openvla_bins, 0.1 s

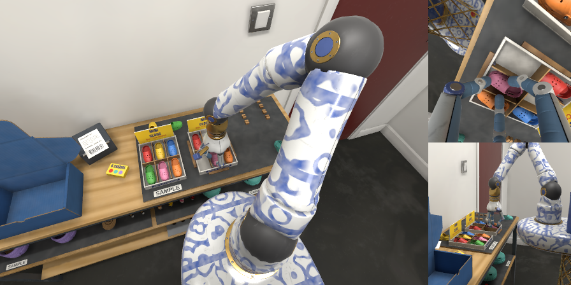R 8 53 782, 0 56 83, -30 -79 53, 33, tips 0 -25 146, 21 12 146, -22 12 147. Base. Head -17 56. Camera 732, 0 -56 -83

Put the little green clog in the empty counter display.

128 128 127 128 128 128 60 128 128 128 128 128 128 128 128 128 128 128 128 128 128
